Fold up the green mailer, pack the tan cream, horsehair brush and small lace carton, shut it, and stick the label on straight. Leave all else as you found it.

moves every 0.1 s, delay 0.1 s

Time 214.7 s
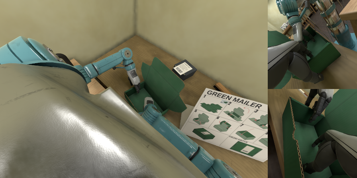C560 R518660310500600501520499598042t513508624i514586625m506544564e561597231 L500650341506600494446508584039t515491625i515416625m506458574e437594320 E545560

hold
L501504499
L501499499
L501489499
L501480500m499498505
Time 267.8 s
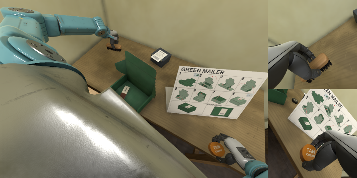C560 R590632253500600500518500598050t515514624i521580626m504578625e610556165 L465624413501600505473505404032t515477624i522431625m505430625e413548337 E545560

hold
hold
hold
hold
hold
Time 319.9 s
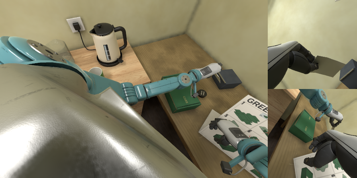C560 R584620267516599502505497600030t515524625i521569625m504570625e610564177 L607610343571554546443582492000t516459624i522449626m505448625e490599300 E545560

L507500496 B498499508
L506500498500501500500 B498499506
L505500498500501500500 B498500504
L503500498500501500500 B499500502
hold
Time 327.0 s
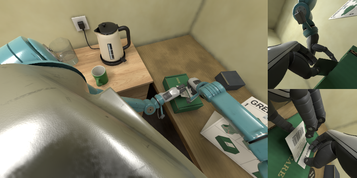C560 R587641332531595507489496599029t516525624i521569625m504570625e589575236 L568634328576540552459591491018t517472624i521439625m504439625e455607300 E545560

Rt501499501i501505501 L500501506t497499501
L500501505
Ri501502501 Lt498498500
Rt501498500
Ri501500501 L501500501
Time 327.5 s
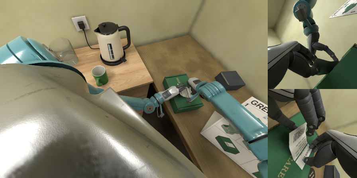C560 R587641332531595507489496599030t516526625i521572626m504570625e589575236 L567634329576540552459591491016t515470625i521439625m504439625e455607301 E545560

Rt500497500i501500500 Lt498499500
Ri501499500 Lt499499500
Lt499499500
Ri501499500
Ri501498500
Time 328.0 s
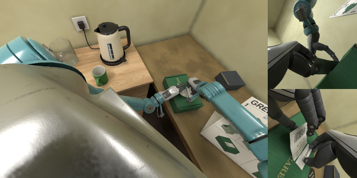C560 R587641332531595507489496599031t516525624i521571626m504570625e589575236 L567634329576540552459591491015t514468624i521439625m504439625e455607301 E545560

hold
Rt499497501 L501501501
Ri500497500
hold
L501500500t501500500
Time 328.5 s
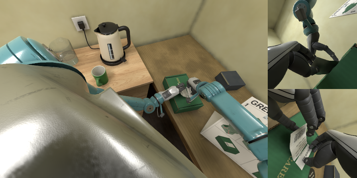C560 R586641332531595507489496599031t516525625i521571626m504570625e589575236 L567634329576540552459591491014t514468624i521439625m504439625e456607301 E545560

Ri500496499
L501501499
L501501497
L501501496
L501501496
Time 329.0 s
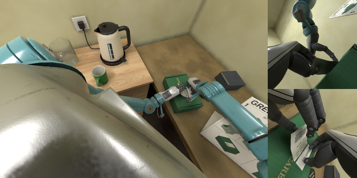C560 R586641332531595507489496599029t515525625i521569625m504570625e589575236 L568634328576540552459591491014t515468624i521439625m504439625e456607300 E545560

L501502496
L500502495
Rt500496500i501498500 L500501496
hold
hold
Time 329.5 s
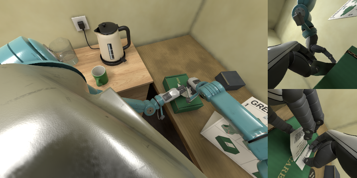C560 R586641332531595507489496599030t515524624i521569625m504570625e589575236 L568634326576540552459591491014t515468624i521439625m504439625e456607299 E545560

hold
Rt501498500
L501501502501502500500t500495500i500505500m500505500
Rt501499501 L501501505502506500500
Ri500499500 L500502507502508500500t500495500i500506500m500505500
L500502508502509500500t500495500i500506500m500505500
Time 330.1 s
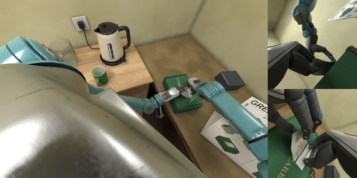C560 R586641332531595508489496599031t515523624i522569625m504570625e589575236 L568635327578539549458591495007t515464624i521443626m504443626e455607301 E545560

Rt501500500 L499504507502507501500t500495500i500506500m500505500
L499504504m500505500
L499504500i500502499m500501499
Rt502500500 L499503500t500495498i499505498m500501499
Lt501489496i499508497m500502498
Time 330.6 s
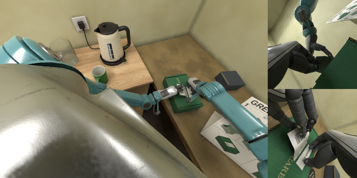C560 R586641332531595507489496599031t514523624i521569625m504570625e589575236 L567636329582538543458591500000t515461625i521447626m504448626e455604308 E545560

Lt502487495i499510496m500504498
L501501501
Rt502501500 Lm500505498
hold
hold
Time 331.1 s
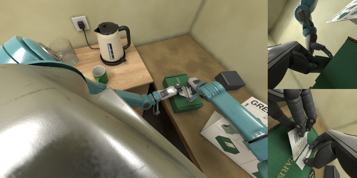C560 R586641332531595507489496599031t515523624i521569625m504570625e589575236 L567637329581538543457590500000t515459624i521449625m504448625e455604307 E545560

R503501497e503496501 Lt502488496
R505496498t503501500 L501501500
R513495501t501501500
R518497503t499500500i499500500
R516502503i500501500 L500500500
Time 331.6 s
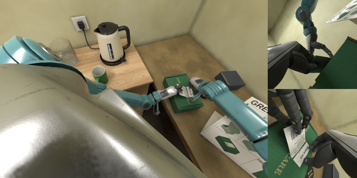C560 R590639331531595506489497599029t517524624i521568625m504570625e590573236 L567637329581539543457590500000t515460624i521449625m504448625e455604307 E545560

R508505502
R502506501i500501500
R500506500
hold
hold
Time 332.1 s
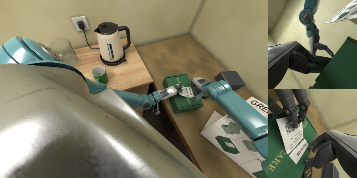C560 R593641333531595506489497599030t515524624i521568625m504570625e590573237 L567637329581538543457590500000t515460624i521449625m504448625e455604307 E545560

Ri501502501
Ri501503501 L501499501
L501497501
Rt500501500i501504501 L502496501
L502496500
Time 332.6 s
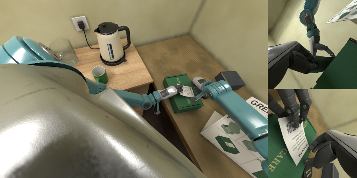C560 R593641333531595507489497599030t515524624i521567625m504570625e590573237 L567636329582538543458591500000t515460624i521449625m504448625e455604307 E545560

L502496500
Ri501505501 L501496500
L501496501
L502496501
Ri501506501 Le501498504
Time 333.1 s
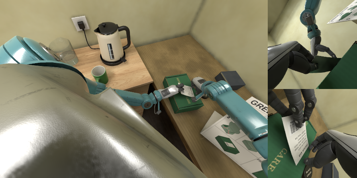C560 R593641333531595507489497599029t515524624i521568625m504570625e590573237 L568633329581538543457590500000t515460624i521449625m504448625e454604308 E545560

hold
hold
Ri501506501
hold
Ri501507501 L501501498500496500500
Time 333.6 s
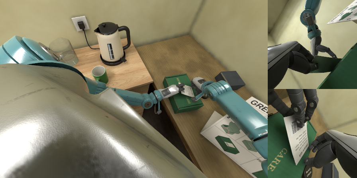C560 R593641332531595507489497599029t515525624i521568625m504570625e590573237 L568633329581538543457590500000t515460624i521449625m504448625e455604309 E545560

L502501495500491500500
L502501493500488500500
R500504499 L502501494500488500500
R500498500i501507501 L500504497500492500500
R499492500 L498507499
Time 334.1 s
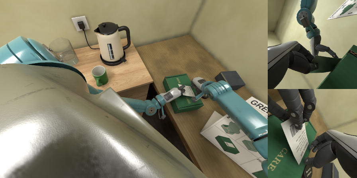C560 R593641332531595506489497599029t515525624i521569625m504570625e590573237 L569633327573538556458591493000t515460624i521449625m504448625e456607299 E545560

R493489499i500502501 L497508499500499500500
R487491497t500499500i499496500 L497508498
R486496497i499495499 L498505499
R489499498i499495499
R493501499
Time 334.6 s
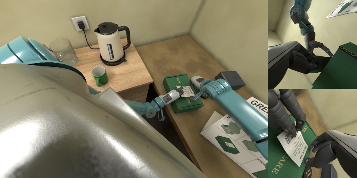C560 R588637331531595506489497599031t515524624i521571626m504570625e591573236 L567637326572538557458591492000t515460624i521449625m504448625e457608297 E545560

Ri500499500
hold
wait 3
Lt501487495i499507497
hold
hold
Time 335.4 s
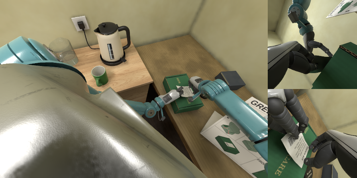C560 R587637331531595506489497599030t515524624i521569625m504570625e591573236 L567637326572538557458591492000t515459624i521449625m504448625e457608297 E545560

R500505500 L501501499
R500510500 L502501499
R500511499 L503501500
R500509500 L503501501
R500507500 L503501500
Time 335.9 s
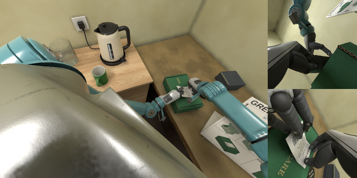C560 R587641331531595506489497599030t515524624i521569625m504570625e590574236 L568637326572538557458591492000t515459624i520449625m504448625e458608297 E545560

R500506500
R500507499
Rt501501500
Rt501502500i501502501
hold
Ri501503501 Lt501491497i500506498m500504498
Lt500497499i500502499m500501499
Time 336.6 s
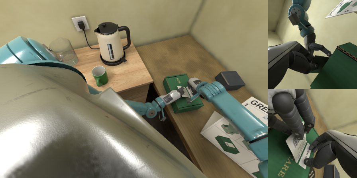C560 R587641331531595507489497599030t514523624i521568625m504570625e589575236 L569637326572538557458591492000t515459624i520449625m504448625e459608297 E545560

Rt502502500 L502499502t500501500i500499500m500499500
Ri501504501 L502498502t500501500
L502498502t500502500i500498500m500498500
Rt502502500i502504501 L502499501t500503500i500497500m500497500
L501499501t500507500i500493500m500493500
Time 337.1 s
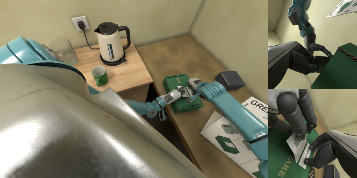C560 R587641331531595507489496599030t515524624i521568625m504570625e589575236 L569636327572538557458590492000t515460624i520447625m504447625e459608297 E545560

Ri502505501 Lt500509500i500493500m500493500
Rt502503500 L499500501t500509500
L498500500t500507500
Lt500505500i501499500
Ri501505501 L498501500t500502500
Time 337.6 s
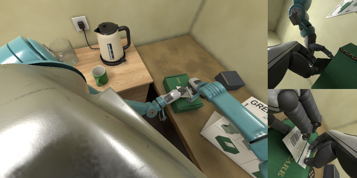C560 R587641331531595507489496599030t515524625i521568625m504570625e589575236 L569636327572538557458591492017t515471624i520440625m504439625e459608297 E545560

hold
Ri501506501 L498500500t500498500
Rt501502499 L498500500t500497500
L497501500t499496500
Ri500506501 L497501500t499496500
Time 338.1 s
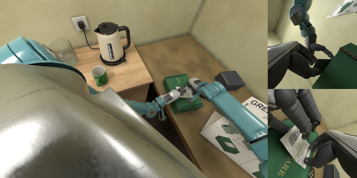C560 R587641331531595507489497599030t515524625i521569625m504570625e589575236 L568636326573538557458591492019t516473624i521439625m504439625e458608297 E545560

Lt499496500
L498500500t498496499
Rt501500500i501507501
Rt501499500 L499500500
Rt501499501
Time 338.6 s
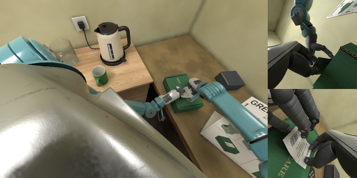C560 R587641331531595507489496599028t515526624i521568625m504570625e589575236 L567636326572538557458591492014t515468624i521439625m504439625e457608297 E545560

Rt501498501i501507501 Lt501500500
Ri501508502
Rt501497501
L501500501
Rt501497501
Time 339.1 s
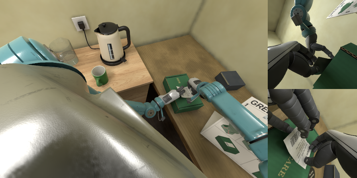C560 R587641331531595507489496599028t515526624i521569625m504570625e589575236 L567636326572538557458591492013t515467624i521439625m504439625e457608297 E545560

hold
Rt500496500
hold
hold
L499501501
Ri502507501 L498501501
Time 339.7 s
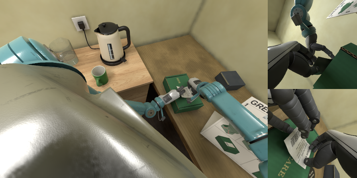C560 R587641331531595507489496599031t515523624i521569626m504570625e589575236 L567636326572538557458591492013t515467624i521439625m504439625e457608297 E545560

L497500500
L497500500
L497500500
Rt501500501i501506501 L497501500
L498501500
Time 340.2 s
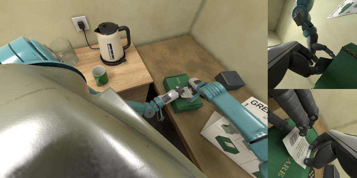C560 R587641331531595507489496599032t515523624i521570625m504570625e589575236 L566636326572538557458591492013t515467624i521439625m504439625e455608297 E545560

hold
hold
Rt501500500
L500500501
L497500501
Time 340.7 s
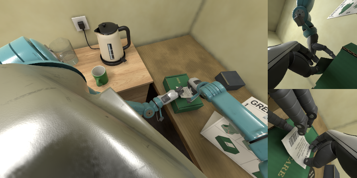C560 R587641331531595507489497599031t515523625i521570626m504570625e589575236 L565636326572538557458591492013t515467624i521439625m504439625e455608297 E545560

Rt501501500i500505501 L494500501
Ri500504501 L491500501
L490498502
R501507499 L491493505
L493486509
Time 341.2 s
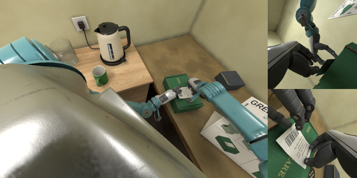C560 R587641331531595507489496599031t515523625i521570626m504570625e589575236 L561635326572538557458591492013t515467624i521439625m504439625e451608297 E545560

Rt501501499 L498473514500497500500e490498503
Rt501502499 L504463518500494500500e495501497
Ri501504500 L507462525500492500500e502502495
L506468529500493500500e506502497
Rt500500501i501504501 L504481520500496499500
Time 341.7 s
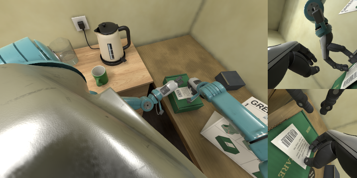C560 R587641331531595507489496599030t515525624i521570625m504570625e589575236 L561621334568539562459590489013t515467624i521439625m504439625e447607297 E545560

Rt500499501i501503501 L502494508
Rt500501500i500501500m500499500
Rt500506498i500496499m500497499
hold
hold
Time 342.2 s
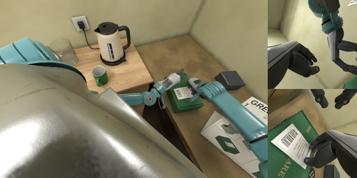C560 R587641331531595507489497599029t515526624i521570625m504569625e589575236 L562616339566538565460591488013t515467624i521439625m504439625e449608297 E545560

R501500498t500495502i500500501m500502501 L503489516500497500500t500507500i500493500m500493500
R501494497499501501500t500494502 L505477531500494500500t500512500i500488500m500488500
R501494498499504503500i501501501 L506476531500495500500t500517500i500483500m500483500
Rt500498500m500501500 L503487515t500518500i500482500m500482500
R499500500 L500497504500499500500t500519500i500482500m500483500
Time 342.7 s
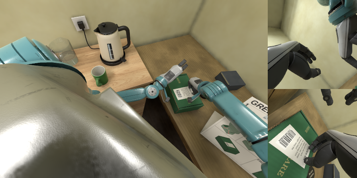C560 R587639331529596505492497600029t515525624i521569626m504569626e590574235 L563609348562538568461591485034t515478624i521428625m504428625e452608297 E545560

Lt500519500i500482500m500482500
Lt500518500i500482500m500482500
Ri499500500 L500500500t500518499i500486500m500482500
hold
Li500494499
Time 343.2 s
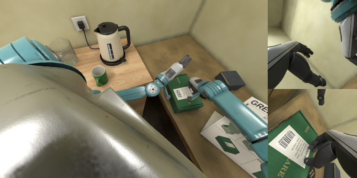C560 R587639331528596505493497600030t515524624i522569626m504569625e590574236 L563608350562538569461591485091t515506624i522400626m504400626e453608297 E545560

R500500500500502501500 L501497505500499500500
R499500500501506505500 L503487517500497500500
R498500499501510507500 L505479527500495500500
R499500499501512508500 L505475531500495500500
R499500499501512509500 L505474533500494500500e518496511
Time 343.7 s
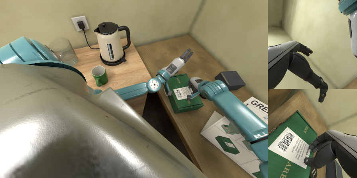C560 R586639330523597503501496600030t515525624i521569626m504569625e589575235 L564603356559538571461591484096t515512623i522396625m504394625e456608297 E545560

R498500499501513509500 L505473535500494500500e517492521
R498500498501514510500 L506472537500493500500e517490526
R498500498501514510500 L506471538500493500500e519489524
R499500498501514510500 L505476532500494500500
R498499499501514510500 L503486517
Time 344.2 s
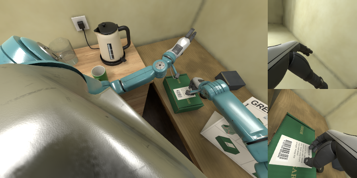C560 R585639329507600501526497597030t515525624i521569626m504569625e588578234 L567589375551538577463591479096t515512623i522396625m504394625e466604307 E545560

R498503498501512508500 L501496505
R499510499501507504500
R499513500499502498500
R499508501496500490500
R497504500493500487500
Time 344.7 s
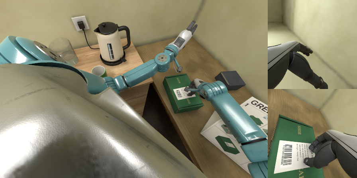C560 R584641330497600503541498591029t515525624i521569626m504568624e585580235 L567585380549538579464591478096t515512623i522396625m504394625e469602310 E545560

R496497499i501501500
R492494497
R484497496
R479503496
R486509498
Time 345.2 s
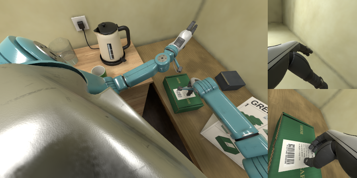C560 R580640329509600497542499591030t515524624i521570625m504569625e583580237 L567585379549538579464591478096t515512623i522396625m504394625e468602309 E545560

R497510499501500502500
R502508498504500509500e507502491
R502504497505500513500
R500497497503500509500
R493493497
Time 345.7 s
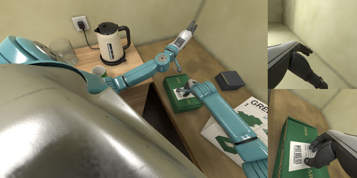C560 R577641328499600503541498591029t515525624i521569625m504570625e584582234 L567585379549538579464591478096t515512623i522396625m504394625e469602310 E545560

R482496496
R479503496
R487509498
R496510500498500497500
R498507500495500491500
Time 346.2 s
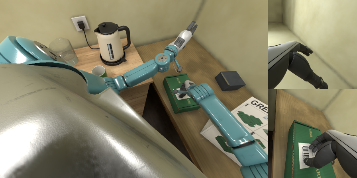C560 R570641327496600503541499591030t515525624i522569625m504569625e583584233 L567585379549538579464591478096t515512623i522396625m504394625e469602310 E545560

R496504499493500488500
R496497499495500492500
R493494498i500499500
R486496497
R482503496
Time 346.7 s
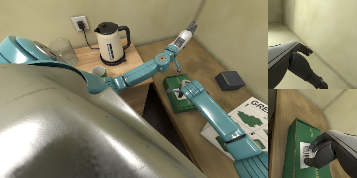C560 R569640326509600497542499591030t515525624i521570625m504569625e580583237 L567586379549538579464591478096t515512623i522396625m504394625e468602309 E545560

R488510498
R497510500501500502500
R502507499504500509500e509503490
R503506497505499513500i500503501e513503486
R502506497503500509500
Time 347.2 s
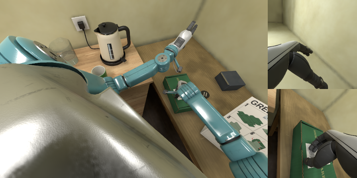C560 R564642326504600500541498591029t515525624i521567625m504569625e579585236 L567585379549538579464591478096t515512623i522396625m504394625e469602310 E545560

R501506498500500504500
hold
hold
R499487497t500495500i500508500m500506502
R499469494t500489500i500515500m500514502
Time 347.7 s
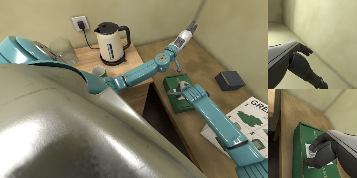C560 R564642326496600504541498591029t515524624i521569625m504569624e581585233 L567585379549538579464591478096t515512623i522396625m504394625e469602310 E545560

R500461484t500484500i500516500m500517500
R498466471t500482500i500516500m500517499
R498469464t500481500i500515500m500516499
R498470463t501485501i500516500m500517500e520495479
R497470464t500483498i500512499m500516500e519493480
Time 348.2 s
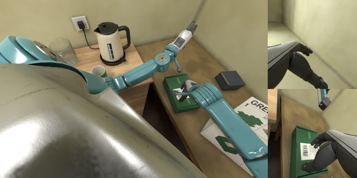C560 R563625315496600503541499591071t515504625i521591626m504591625e589584226 L567585379549538579464591478096t515512623i522396625m504394625e468602310 E545560

R497470464t500489498i500507499
R497470463i500504499
R498470463
R498469464
R498471467
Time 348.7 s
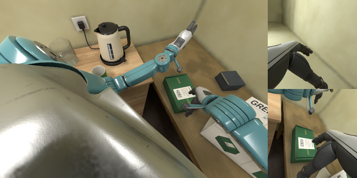C560 R562610296496600503541499591096t515488623i521604625m504606625e598581215 L567586379549538579464591478096t515512623i522396625m504394625e468602309 E545560

R498482478
hold
hold
hold
hold
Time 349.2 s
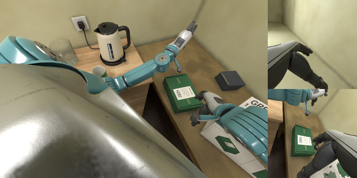C560 R561602287496600503541499591096t515488623i521606624m504606625e601579212 L567586379549538579464591478096t515512623i522396625m504394625e468602309 E545560

hold
hold
hold
hold
hold
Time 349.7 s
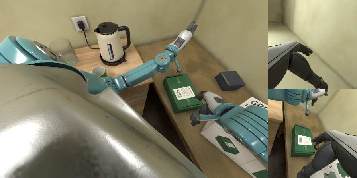C560 R561602287496600503541499591096t515488623i521606624m504606625e601579212 L567586379549538579464591478096t515512623i522396625m504394625e468602309 E545560

hold
hold
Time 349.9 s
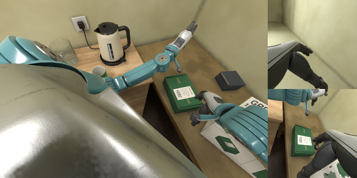C560 R561602287496600503541499591096t515488623i521606624m504606625e601579212 L567586379549538579464591478096t515512623i522396625m504394625e468602309 E545560

hold
hold
hold
hold
hold
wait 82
done
